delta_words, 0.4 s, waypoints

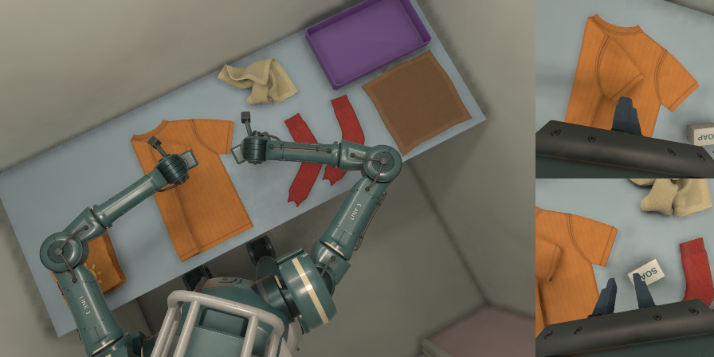R -51 1148 250, -13 96 24, 89 0 46, 30. L -257 1153 199, -13 96 23, 89 1 46, 0. Base. Camera 2061, 0 99 13, 100 0 0

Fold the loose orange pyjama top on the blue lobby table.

R left 21 down 3 away 16 tipaway 1 open 4 L right 26 down 1 near 34 tipnear 3 tipright 1 open 36 B500500500
